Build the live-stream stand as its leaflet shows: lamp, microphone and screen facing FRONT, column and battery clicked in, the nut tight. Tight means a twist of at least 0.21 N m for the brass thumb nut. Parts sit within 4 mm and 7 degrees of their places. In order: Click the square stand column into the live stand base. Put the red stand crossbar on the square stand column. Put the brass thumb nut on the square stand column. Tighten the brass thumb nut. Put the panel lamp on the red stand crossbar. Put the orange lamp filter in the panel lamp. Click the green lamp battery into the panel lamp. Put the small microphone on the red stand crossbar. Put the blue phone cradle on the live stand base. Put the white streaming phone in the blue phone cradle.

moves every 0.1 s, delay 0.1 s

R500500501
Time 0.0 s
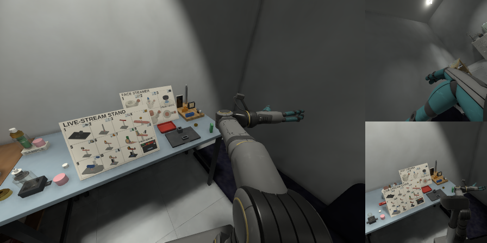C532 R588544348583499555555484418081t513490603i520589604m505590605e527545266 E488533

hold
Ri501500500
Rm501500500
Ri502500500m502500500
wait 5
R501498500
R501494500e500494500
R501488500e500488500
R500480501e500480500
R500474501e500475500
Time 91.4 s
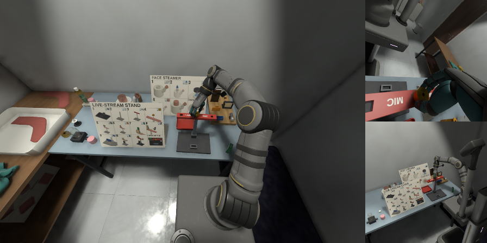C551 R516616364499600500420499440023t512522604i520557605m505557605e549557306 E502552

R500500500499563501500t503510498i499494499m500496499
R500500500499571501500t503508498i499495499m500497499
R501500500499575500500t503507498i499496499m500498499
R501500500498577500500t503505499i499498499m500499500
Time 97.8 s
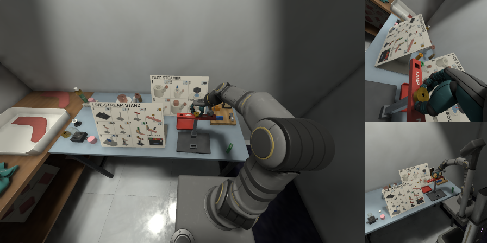C551 R516617364499600499430500571024t512520604i520557605m505557605e541541278 E502552

R500499500500551500500t503516496i499492498m500493498
R500499501500546500500t503522493i499488497m500490497
R499499501500544500500t503522493i499487497m500489497
R499500501500544500500t503521493
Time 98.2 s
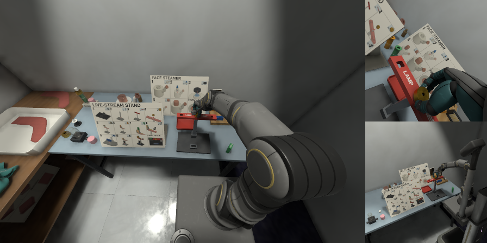C551 R516617364498600499481501598023t512522604i520558605m505557605e535539268 E502552

R499500501500544500500t503519494i498489497m500491497
R500500501500550499500t504516496i498491498m500492498
R500499501500558499500t504512497i498493498m500494498
R500499502500566499500t504510498i499494499m499495499e513509548
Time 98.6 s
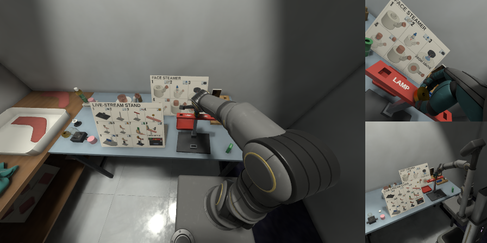C551 R516617364497600499523502597023t511522604i521557605m506557605e534539269 E502552

R500499502500572499500t503508498i499495499m499496499
R501499502500572498500t502507499
R501499502499570498500
R501499501499560498500t502508498
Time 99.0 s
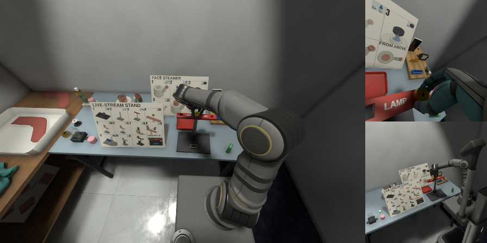C551 R516617364496600500582503557025t512521604i520558605m505557605e537542285 E502552

R501499501499547498500
R501498501499526498500t501504500i500498500m500499500
R501497501499504499500t501500500i500501500m500501500
R501496501500481499500t500499500i500501500
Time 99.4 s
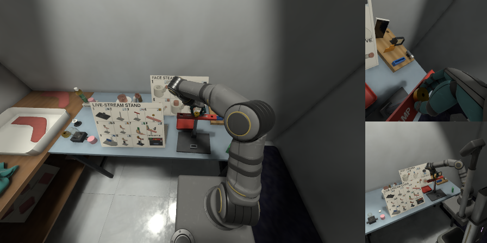C551 R516617364498600501600502503026t511519605i520558606m505557605e535549298 E502552

R501497501501460500500t501498500i500502500m500502500e509483470
R501498500501444500500i500502500m500502500
R501499500501433500500t500497500i500504500m500503500
R500499499501429499500t500495500i500505500m500505500
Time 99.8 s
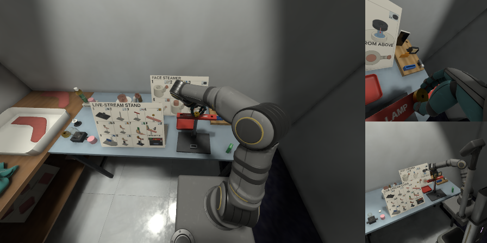C551 R516616364497600500590502543030t512517605i520560606m505560606e537545291 E502552

R500500499501428499500t501496500
R500500499501433500500t501498500
R501499500502441500500m501501500
R502497502503448501500
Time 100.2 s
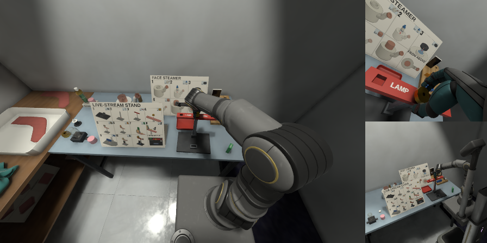C551 R516616364498600498535503594038t513514605i520564606m505564606e535539272 E502552

R503497503503453501500
R503497503503455501500
R502498503503455500500
R501498503503454500500
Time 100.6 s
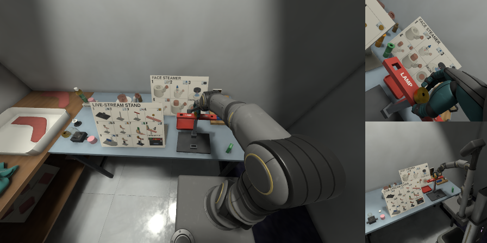C551 R516616364498600499489501599038t513514605i520564606m506564606e534539267 E502552

R500499502502447500500
R500499502502437501500
R500499502502429501500
R500499502502425501500
